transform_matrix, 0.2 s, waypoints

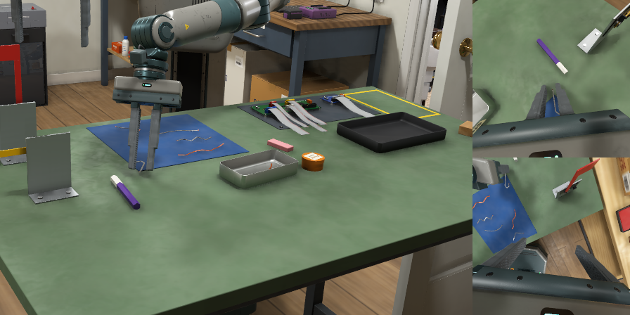R 672 -254 207, 0 0 -100, 0 -100 0, 128. L 893 -29 23, 44 -2 -90, -4 -100 0, 23. Camera 2154 135 553, -93 2 -37, -1 100 7
right matrix: 1.000 0.000 -0.002 0.672 0.000 -1.000 0.001 -0.254 -0.002 -0.001 -1.000 0.207; gripper: 0.128
left matrix: 0.899 -0.038 0.436 0.893 -0.033 -0.999 -0.019 -0.029 0.437 0.003 -0.900 0.023; gripper: 0.023

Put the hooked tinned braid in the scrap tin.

right matrix: 1.000 0.000 -0.001 0.672 0.000 -1.000 0.000 -0.254 -0.001 0.000 -1.000 0.207
left matrix: 0.899 -0.038 0.436 0.892 -0.033 -0.999 -0.019 -0.029 0.436 0.003 -0.900 0.016
